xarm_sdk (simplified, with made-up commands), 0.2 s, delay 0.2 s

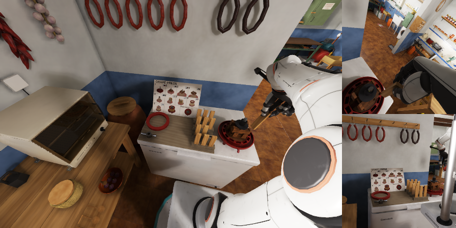R 544 -248 1198, 3 1 -100, 37 -93 0, 9, tips 21 50 176, 34 80 178, 9 81 178, -15 61 79, -31 60 72. Base. Head 12 46. Camera 19 172 1637, 68 14 -72, 20 -98 0
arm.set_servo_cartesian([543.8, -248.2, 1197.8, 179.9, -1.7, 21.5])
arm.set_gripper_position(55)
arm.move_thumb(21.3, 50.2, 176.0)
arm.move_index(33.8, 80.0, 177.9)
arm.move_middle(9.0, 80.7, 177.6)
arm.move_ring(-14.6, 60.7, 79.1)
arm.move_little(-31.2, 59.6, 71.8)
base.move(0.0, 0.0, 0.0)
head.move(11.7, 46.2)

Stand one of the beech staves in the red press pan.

arm.set_servo_cartesian([603.8, -302.1, 1135.1, 178.8, -0.9, 1.6])
arm.set_gripper_position(0)
arm.move_thumb(23.2, 65.4, 171.1)
arm.move_index(32.2, 72.1, 175.0)
arm.move_middle(7.9, 73.7, 174.6)
arm.move_ring(-15.0, 61.3, 78.7)
arm.move_little(-30.2, 58.8, 72.6)
